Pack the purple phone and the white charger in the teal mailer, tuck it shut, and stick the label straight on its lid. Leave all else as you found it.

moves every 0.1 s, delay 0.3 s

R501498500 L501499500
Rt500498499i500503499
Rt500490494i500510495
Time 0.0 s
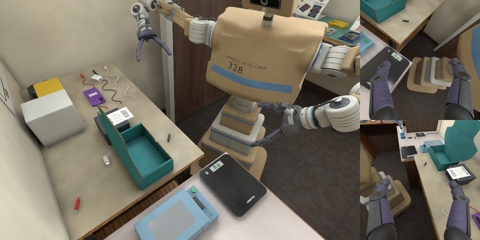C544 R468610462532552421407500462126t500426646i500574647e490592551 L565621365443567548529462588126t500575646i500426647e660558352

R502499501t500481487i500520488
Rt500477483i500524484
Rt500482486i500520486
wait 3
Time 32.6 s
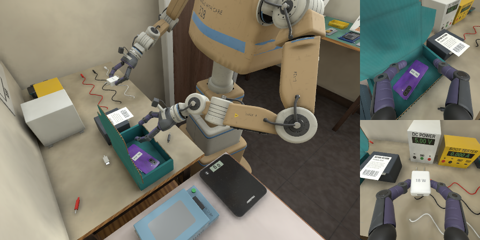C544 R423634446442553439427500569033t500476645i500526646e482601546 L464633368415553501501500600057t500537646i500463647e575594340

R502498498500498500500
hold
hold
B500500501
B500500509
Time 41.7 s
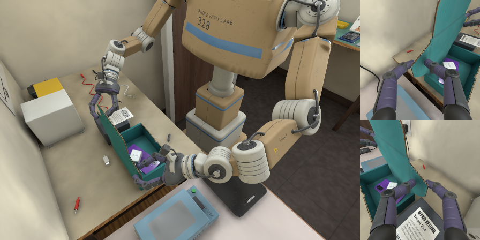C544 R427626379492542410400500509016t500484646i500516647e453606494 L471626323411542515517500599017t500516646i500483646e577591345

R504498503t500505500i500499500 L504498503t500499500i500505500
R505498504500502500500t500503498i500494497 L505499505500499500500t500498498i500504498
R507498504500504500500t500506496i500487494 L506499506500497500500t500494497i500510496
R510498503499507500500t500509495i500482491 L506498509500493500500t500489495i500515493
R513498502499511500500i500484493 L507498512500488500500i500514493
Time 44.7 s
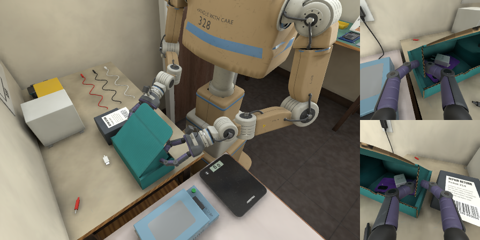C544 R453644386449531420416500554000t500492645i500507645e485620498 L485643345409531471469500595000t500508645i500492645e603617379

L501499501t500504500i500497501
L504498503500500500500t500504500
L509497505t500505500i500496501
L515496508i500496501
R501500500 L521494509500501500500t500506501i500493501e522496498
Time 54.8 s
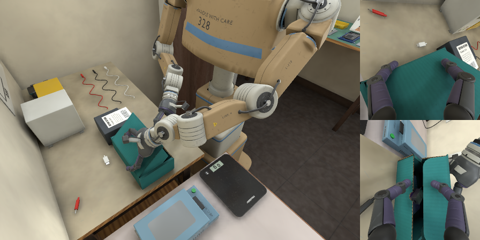C544 R483643369484543411454417468042t500472646i500531646e477617486 L453644352433572516478459589095t500555646i500444646e552588358

R500502501 L503501502500500500500
R501505501 L503501502498501500500
R502508501 L504502503496503500500i500502500e502499498
R502511502 L504503504495504501500e504501498
R502513503 L505503504494504502500e506505499
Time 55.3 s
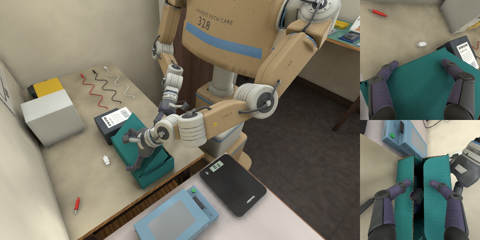C544 R483644369484543411454417468040t500472646i500529647e477617486 L453644352432572516479460589095t500555646i500444647e552588358

R503513503500501499500 L505504504492504502500e507507500
R504511504 L505505505490504501500
R506506506 L505505505490504501500
R510500509i500505500 L504503504490504501500
R512496513t500505500i500496500 L503498503491504501500
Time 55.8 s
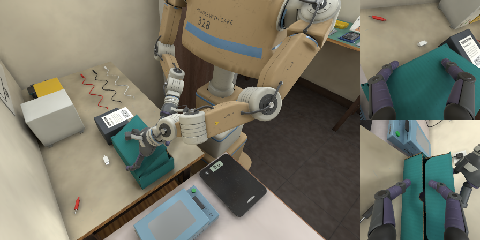C544 R484650370483543411453417468037t500472646i500526646e479617487 L454645353431572512485470594094t500556646i500445646e555590358

R506494520498499502500t500510500 L503490501493503501500
R496493527496497505500t500502500i500496499e486500526 L506484502495502501500t500493500i500506500
R483494534493496507500t500508498i500486496e476495535 L513482503495503503500t500488500i500511500
R473496538491495509500t500504500i500495500e471491540 L521486506494504505500t500489500
R468496541490494511500t500504501e470486542 L528489508493505507500i500505500
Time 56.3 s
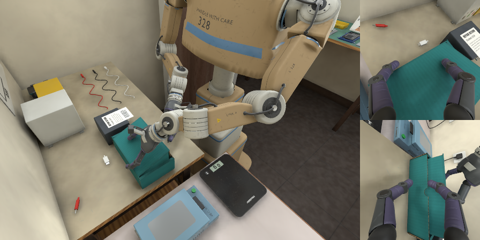C544 R487650377484542411455416469028t500478646i500523647e481618492 L455644353431572506491483598093t500556646i500446647e559593357

R465496542489493512500t500501500i500498500 L532492509492506508500t500504500i500504500
R464496542489493512500t500511496i500484494 L531494509493506508500t500497500i500515499
R465497541490494511500t500500501i500500501 L527495507494505507500t500500499i500501500
R466498537491495509500t500498501 L518496505496504505500t500497500i500498500
R466500534493496508500t500494502 L511497503
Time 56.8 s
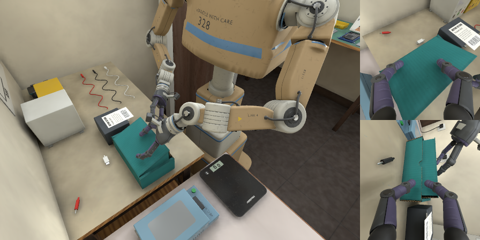C544 R471648396487524404473406480016t500483645i500516646e466613512 L467638357424565503500495600073t500547646i500457646e574599354

R469502528495497505500
R474503521
R482503513
R488502508
R494501504
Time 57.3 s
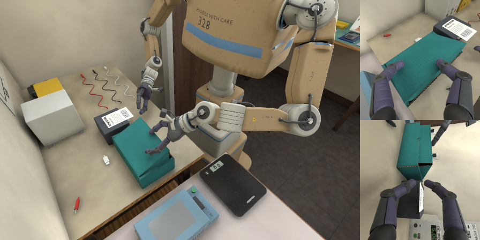C544 R454648413492511401487401490017t500483646i500517647e458604525 L474636359421561503504500600070t500544646i500458646e585602353

hold
hold
R501498501
hold
hold
hold
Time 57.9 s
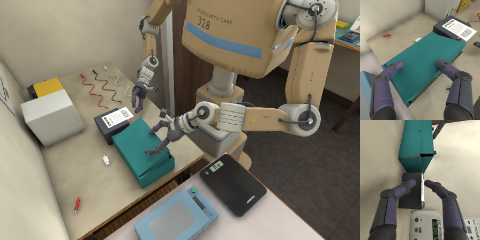C544 R449649416492510401487401491018t500482646i500517647e457602527 L473636359421561503504500600070t500544646i500457646e585602353

L501499500
L501500499
hold
L502499500
L502499500499500500500
hold
R500499499 L501501500
R498499497500500501500 L502505501500501500500
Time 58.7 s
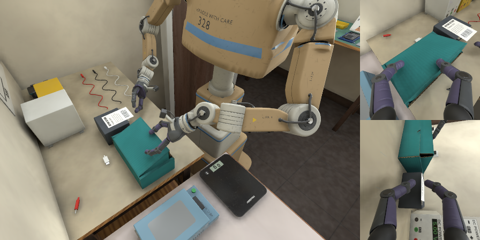C544 R449649416492510401487401491018t500482646i500517647e457602527 L473637359421561504504499600070t500544646i500457646e585602353

R494498493 L503512501500502501500
R489498490 L503517502499503501500t500499499
R488498489 L503519502499503500500
R489498490 L502516501499502500500t500498500
R492498493t500505500i500494500 L502513500
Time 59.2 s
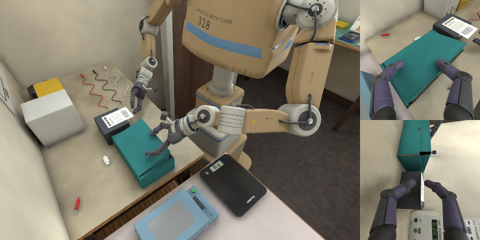C544 R447649414492510401488401491018t500482646i500517647e456603526 L474640359420560505506500600070t500544646i500457646e586603354

L502510500
R499499499 L501506500
Rt500505500i500494499 L501501501e499498497
Ri500494499 L500494499t500501500
R501498500t500505500i500495500 L499484496
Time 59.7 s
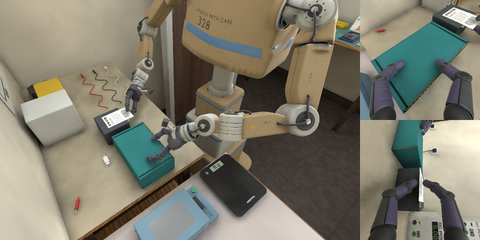C544 R443649410492510401488401491009t500487646i500513647e455603522 L474647359420560506508501600068t500543646i500458646e587605356

Rt500505500i500496500 L494476490501501500500
Rt500501500i500499500 L488475481500502500500
R502497500t500507496i500488494e496497498 L483476473500502500500
R502494500t500514492i500477487 L480475468500502500500
R503489501500499501500t500520488i500471481 L480477469500502500500
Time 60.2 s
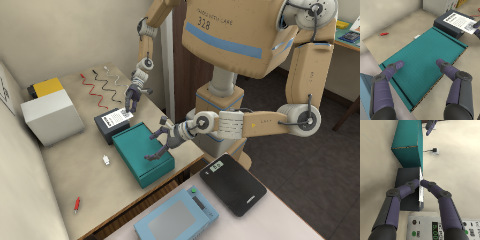C544 R442649410492510401488401491000t500492646i500508647e455603522 L472641356421560507509501600070t500543646i500457646e585602353

R504484503t500519489i500472482 L481479471500502500500
R505478504t500519489i500472482 L486483477500502500500
R504473503i500472483 L490487483
R504474502 L495492490
R504479501
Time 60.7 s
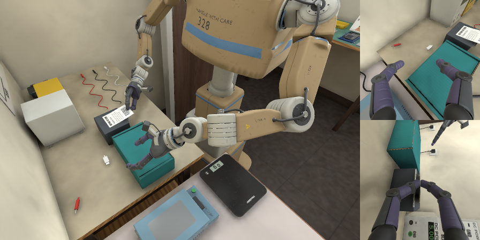C544 R443644410493511401488401490000t500494645i500505645e452601523 L462630340421560510513501599070t500543646i500457646e573591347

R503487501i500473483
hold
R501497500
hold
hold
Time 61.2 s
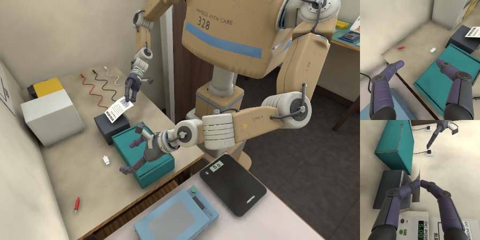C544 R444634411493511401488401490000t500494645i500505645e449596528 L460628337421560510513501599070t500543646i500457646e568587345

hold
R506499493500500499500
R511498484501500498500
R517498473502501497500
R522497465503501496500
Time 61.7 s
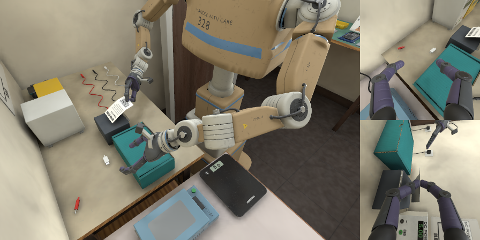C544 R444634411493510401488401491000t500494645i500505645e449595528 L460628337421560510513501599070t500543646i500457646e568587345

R526497459504501496500
R527497457504501496500
R528498455504501495500e508516458
R529497454504501495500e509513454 L501500502
R527498456504501494500 L499505505499502501500
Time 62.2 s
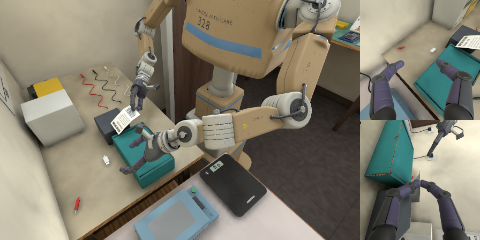C544 R455634394492515401482403486000t500494645i500505645e452603518 L460628337421560510513501599070t500543646i500457646e568587345

R525500459505501493500 L497510509498503501500
R518504471506501491500 L494516513497503501500
R510507484507500490500 L493519515497504500500
R504510494508500488500 L492518516497504501500
R501510498509500487500 L494515513497503501500
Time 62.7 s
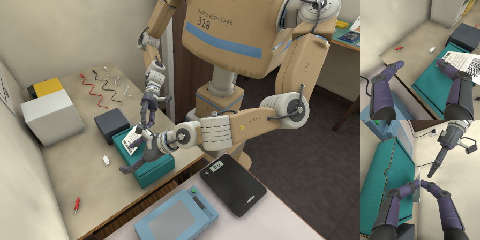C544 R469634372493523403471406480000t500494645i500505645e459610496 L459631339421560511516502599070t500543646i500457646e568588347

R500509501510499486500 L497509509498502500500
R500508501511499485500 L499504504499501500500
R499507500511500485500 L500500503
R500506500510500486500
R500503501507500490500
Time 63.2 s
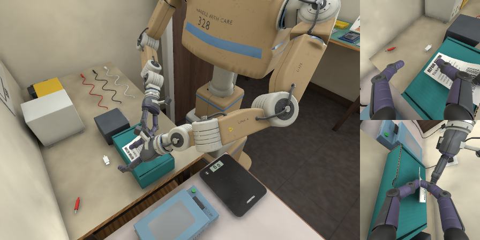C544 R471640369500539408451420466000t500494645i500505645e459609490 L455639344421560513521507597070t500543646i500457646e564590351

R500501501505500493500
hold
hold
R501499501
hold
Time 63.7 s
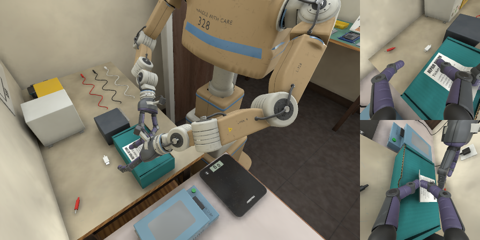C544 R470643369508551414437436456000t500494645i500505645e456606486 L455640345421560513522507597070t500543646i500457646e564590351

hold
hold
hold
L501498502
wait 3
L501502501
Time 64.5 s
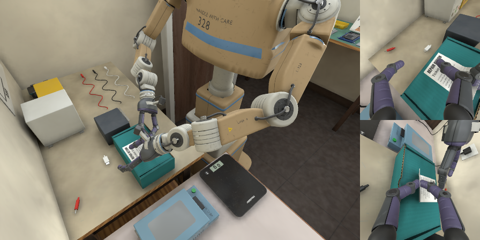C544 R470644369508551414438436456000t500494645i500505645e456606486 L455640345421560513522507597070t500543646i500457646e564590351

L501507501
L501511501
L501513501
L502512501
L501509501
L501506501
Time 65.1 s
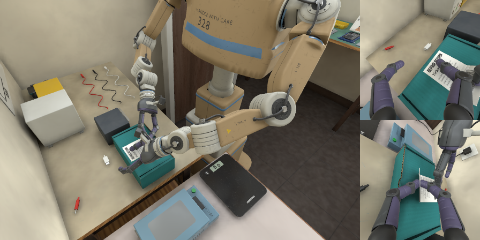C544 R470644369508551414438436456000t500494645i500505645e456606486 L455644345421560513522507597070t500543646i500457646e563591352

hold
L502502501
L502497501
L504491501
L507485501e509498492
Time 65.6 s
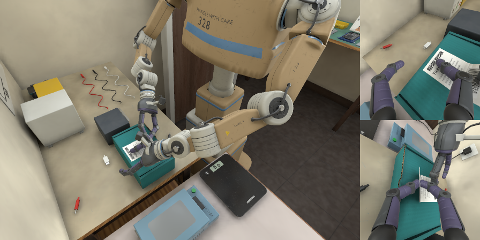C544 R470644369508551414438436456000t500494645i500505645e456606485 L455646345421559515522505597070t500543646i500457646e562591353

L514486502
L519494502
L518503502
L513508501
L508511502
